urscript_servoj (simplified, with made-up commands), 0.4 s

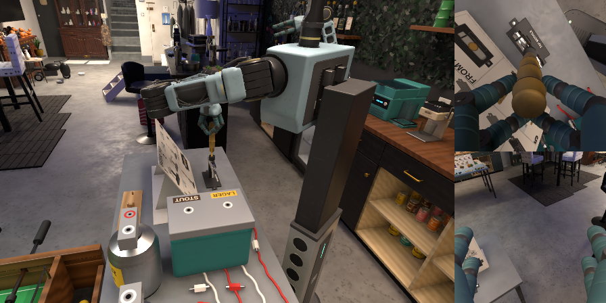R joints 11 58 49 118 96 -88 85, 434 -399 638, 83 44 -35, 45 -89 -7, 112, tips 19 -66 131, 19 66 131, -19 66 131, -19 -66 131. L joints 69 39 -83 118 73 -92 99, 381 95 267, 0 0 -100, -93 -36 0, 21, tips 19 17 130, 19 -20 131, -19 -6 127, -19 6 127. Torso joints 927. Base. Camera -353 790 735, 59 -65 -49, -72 -69 4
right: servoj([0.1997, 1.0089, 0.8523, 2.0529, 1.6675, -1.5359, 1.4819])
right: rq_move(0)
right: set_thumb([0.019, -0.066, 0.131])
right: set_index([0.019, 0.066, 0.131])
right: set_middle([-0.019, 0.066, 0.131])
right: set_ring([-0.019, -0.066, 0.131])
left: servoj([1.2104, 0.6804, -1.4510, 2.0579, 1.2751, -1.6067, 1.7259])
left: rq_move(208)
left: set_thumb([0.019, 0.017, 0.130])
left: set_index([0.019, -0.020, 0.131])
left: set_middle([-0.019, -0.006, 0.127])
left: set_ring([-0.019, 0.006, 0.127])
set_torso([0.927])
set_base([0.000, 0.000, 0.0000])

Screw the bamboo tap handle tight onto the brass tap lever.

right: servoj([0.2004, 1.0100, 0.8523, 2.0507, 1.6683, -1.5363, 1.4809])
left: servoj([1.3016, 0.6565, -1.5280, 1.9826, 1.3268, -1.5467, 0.6580])
left: rq_move(241)
left: set_thumb([0.019, 0.004, 0.125])
left: set_index([0.019, 0.002, 0.122])
left: set_middle([-0.019, 0.003, 0.122])
left: set_ring([-0.019, -0.003, 0.122])
set_base([0.000, 0.000, -0.0002])
